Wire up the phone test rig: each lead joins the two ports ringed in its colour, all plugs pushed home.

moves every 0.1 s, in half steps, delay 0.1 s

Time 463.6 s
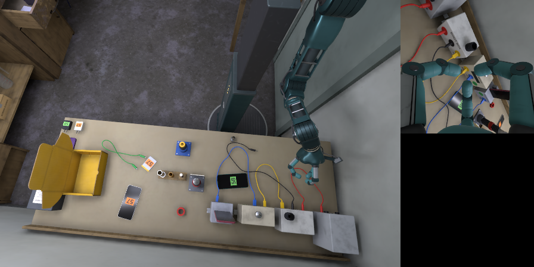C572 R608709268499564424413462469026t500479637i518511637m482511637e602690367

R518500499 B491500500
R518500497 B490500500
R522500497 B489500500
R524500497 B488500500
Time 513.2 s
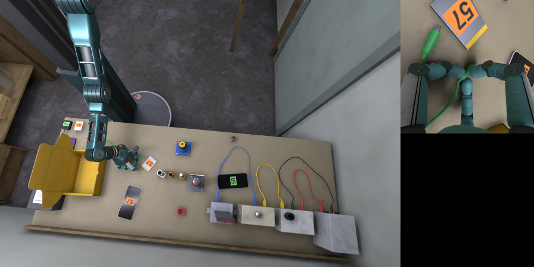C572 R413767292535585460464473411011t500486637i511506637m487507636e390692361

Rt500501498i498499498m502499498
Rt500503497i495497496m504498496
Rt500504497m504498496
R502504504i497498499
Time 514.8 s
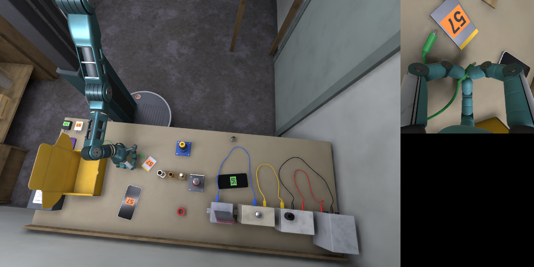C572 R413760292536585461464474410009t500486636i509505636m488507636e391695364

Rm503497497
R498498500498500498500t500504497i498498499m504495496
R496492502494502494500m505495496
R494486504490502490500t500505497m505495496
R492478508486504488500m505495496
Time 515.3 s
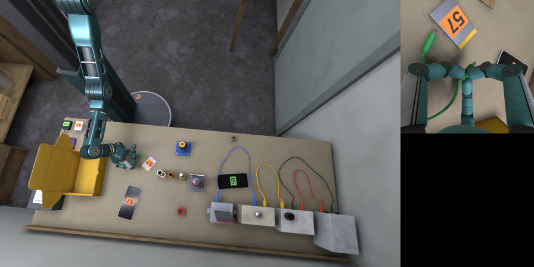C572 R413759293538583458462472412008t500486636i508505635m488507636e390696366

R490474510481506483500i500499500m505495496
R488468512477506479500t500505496m505494495
R488464512475506477500m505494495
R488462512473508475500m505494495
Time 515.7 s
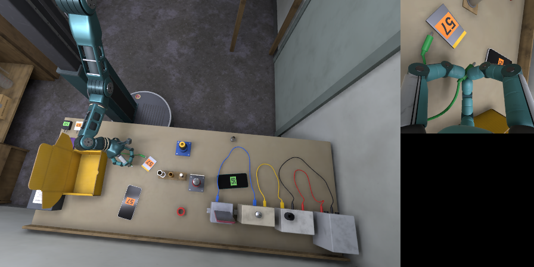C572 R411752294546570445455465418008t500487636i508505635m488507636e387702375

R488458512473508475500m505494495
R488448514473506477500i501500501m505494495
R489432516473506479500i501500501m505494495
R489414518475506481500m505494495
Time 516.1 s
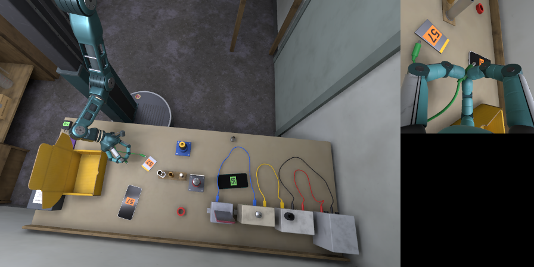C572 R408741297553549431444459428008t500487636i508505635m488507636e386708386

R489404520477504483500i499499500m506494494
R489400520477504483500t500506496i498498499m506493494
R489398518477504481500i497498498m507492493
R491398518477504483500t500506495i497498498m508492493
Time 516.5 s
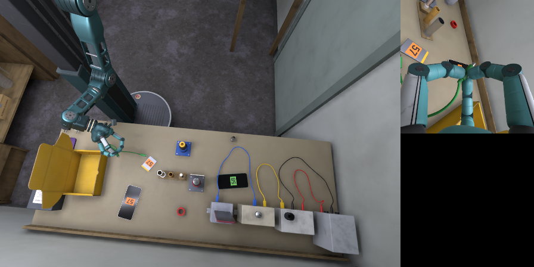C572 R406720301556529422436456437008t500487636i508505636m488507636e385710394

R493398516477504483500i498498499m508492492
R494398514477504483500i499499500m508492492
R494398512479502485500i500499501m507492493
R494396512486500490500m507492493
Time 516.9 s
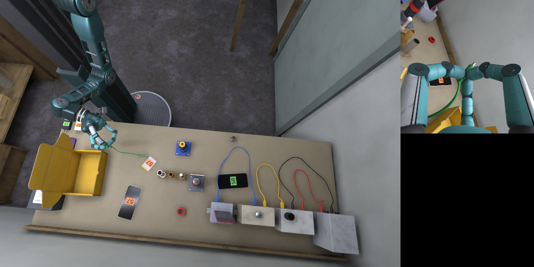C572 R404697304555510417428455447007t500487636i508504634m488507636e384711397

R494394510492498494500i501500502m506493494
R494394508494498496500t500504497i501500502m505494495
R496396506494498496500i501500502m505494495
R498396506494498494500t500506496m506493494
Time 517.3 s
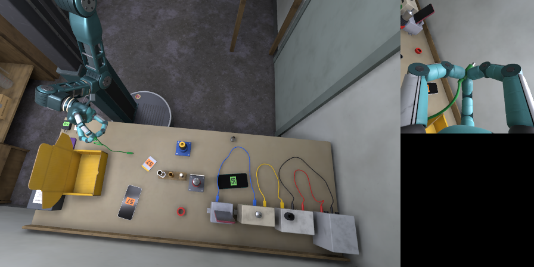C572 R403674307556502417427454449008t500487636i508505636m488507636e380709391

R498394506494496494500i499499499m507493493
R496394506494496496500t500507495i498498498m508492492
R496394506494498496500m508492493
R496394506494498494500i498498499m508492493
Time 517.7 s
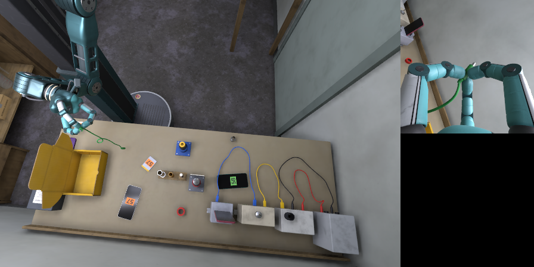C572 R403651308558497419427455449008t500487636i509505636m488507636e373702379

R498394506494498494500t500506496i499499500m508492493
R498396506494498496500t500506495i499499500m508492492
R498404506494498496500m507492492
R498418504494498496500t500507495m507492493
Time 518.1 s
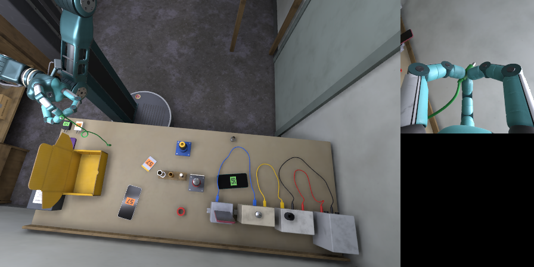C572 R402628309559492420426455450008t500487636i508505635m488507636e365690366

R498438504m507492493
R498458502498500498500i500499501m507492493
R500476502498500498500m507492493
Rt500506495m507492492
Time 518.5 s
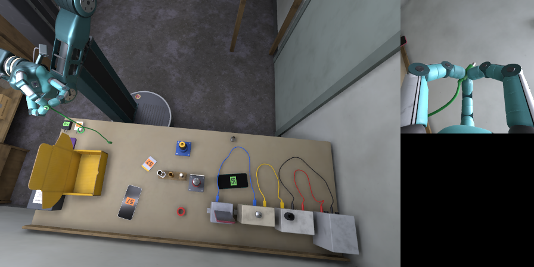C572 R402616310560490420426456450008t500487636i508505635m488507636e361680359

Rt500504497i501500501m505494495
Rm505494495
R500500500m506494495
Rm506494495
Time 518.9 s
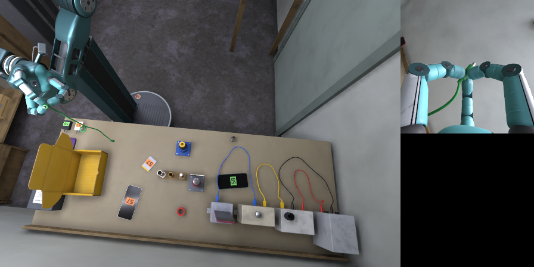C572 R402616310560489420425456450008t500487636i509505636m488507636e360679358

Rm506494494
Rm506494494
Rm506494494
Rm506494494
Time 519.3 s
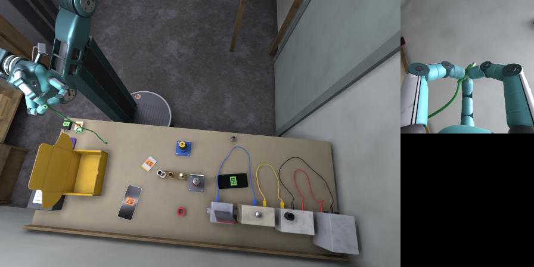C572 R402616310560489420425456450009t500487636i509505636m488507636e360679358

Rm506494494
Rm506494494
Rm506494494
Rm505494494
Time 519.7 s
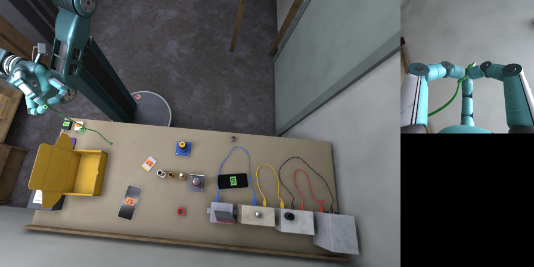C572 R402616310560489420425455450009t500487636i509505636m488507636e360679358

Rm505494494
Rm506494495
Rt500505497m506494495
Rm506494495
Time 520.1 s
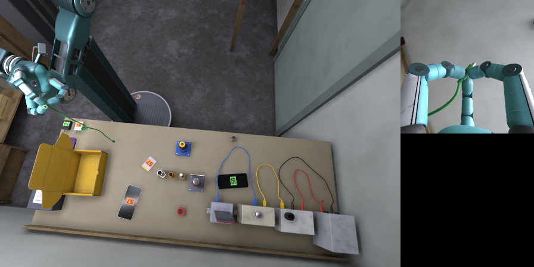C572 R402616310560489420425455450009t500487636i509505636m488507635e360679358

Rm506494495
Rm506494494
Rm506494494
Rm506494494
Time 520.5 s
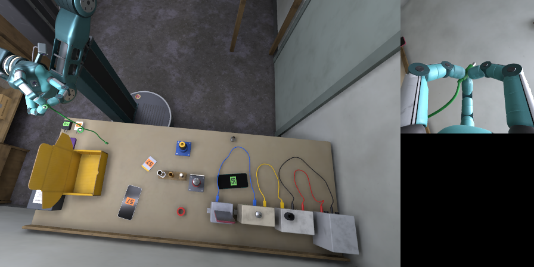C572 R402616310560489420425455450009t500487636i509505636m488507636e360679358

Rm506494494
Rm506494494
Rm505494494
Rm505494494
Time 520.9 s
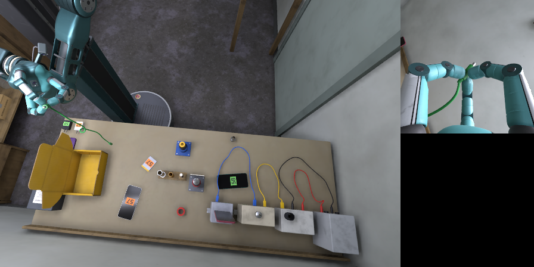C572 R402616310560489420425455450009t500487636i509505636m488507636e360679358

Rm505494495
Rm506494495
Rm506494495
Rm506494495
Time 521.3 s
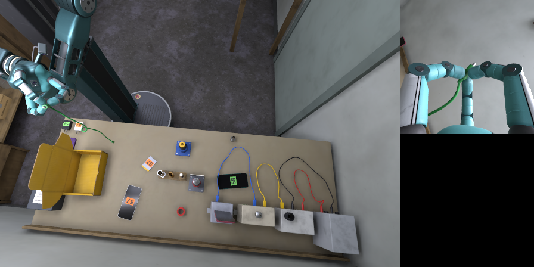C572 R402616310560489420425455450009t500487636i509505636m488507636e360679358

Rm506494495
Rm506494495
Rm506494494
Rm506494494
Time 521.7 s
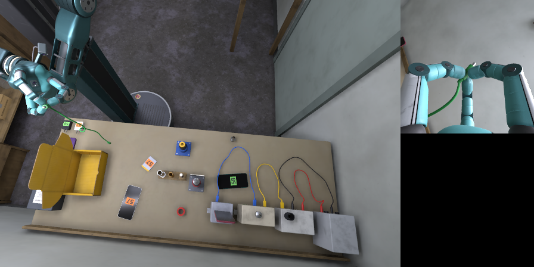C572 R402616310560489420425455450009t500487636i509505636m488507636e360679358

Rm506494495
Rm506494495
Rm506494495
Rm506494494
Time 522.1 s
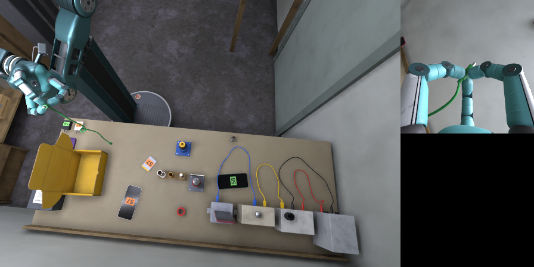C572 R402616310560489420425455450009t500487636i509505636m488507636e360679358

Rm506494494
Rm506494494
Rm506494495
Rm506494495 B502500500
